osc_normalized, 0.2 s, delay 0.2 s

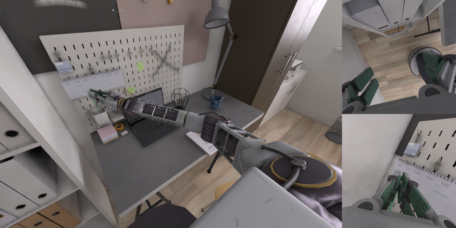R 834 -84 335, 74 65 21, 62 -76 17, 7. L 466 366 325, 0 0 -100, 0 -100 0, 112. Camera 97 -49 694, 64 -46 -62, -58 -81 0

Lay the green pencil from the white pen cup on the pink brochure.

[0.000, 0.000, 0.000, 0.000, 0.000, 0.000, 1.00, 0.000, 0.000, 0.000, 0.000, 0.000, 0.000, -1.00]
